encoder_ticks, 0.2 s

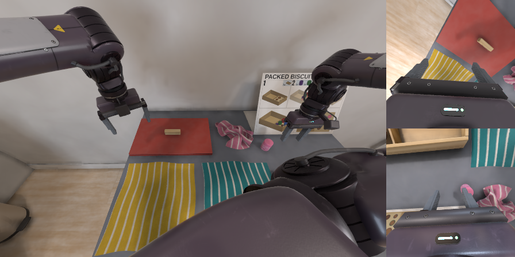R joints 36 132 -55 115 -72 28 -65, 200 -555 113, -10 5 -99, 48 88 -1, 56. L joints 126 3 -114 76 -78 40 160, 512 -10 198, 0 0 -100, 0 -100 0, 110. Torso joints 626. Base. Head -30 48. Camera 122 -42 535, 58 -33 -75, -50 -87 0
2455,3555,1420,3355,1231,2364,1308,56,3484,2077,748,2914,1160,2504,3868,110,626,0,0,2048,1707,2595

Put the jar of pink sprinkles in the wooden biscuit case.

2394,3519,1502,3378,1247,2364,1398,56,3484,2077,749,2914,1160,2504,3869,110,626,0,0,2048,1709,2595
